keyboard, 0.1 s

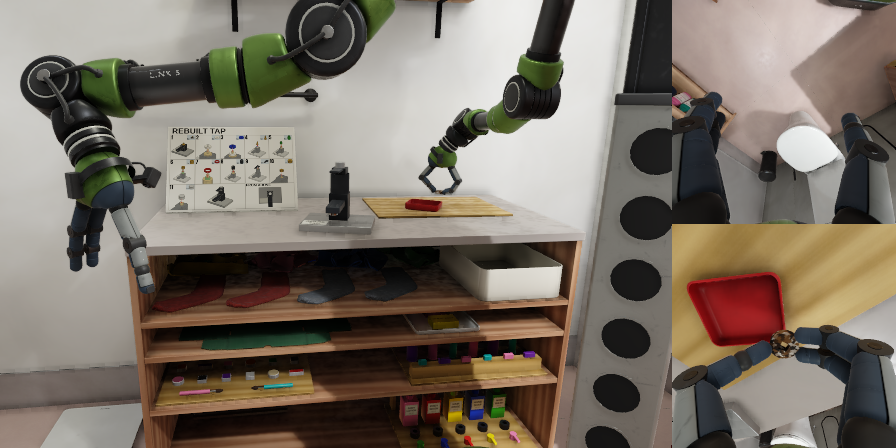R 338 277 1519, -2 100 0, 91 2 -41, 22, tips 0 -21 128, 12 19 131, -12 19 131. L -293 215 595, 0 100 0, 81 0 -58, 126, tips 0 75 145, 12 -74 147, -12 -74 147. Base. Camera 344, 0 24 97, 100 -1 0

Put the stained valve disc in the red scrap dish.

R> a8 r2 w9 e4 x15
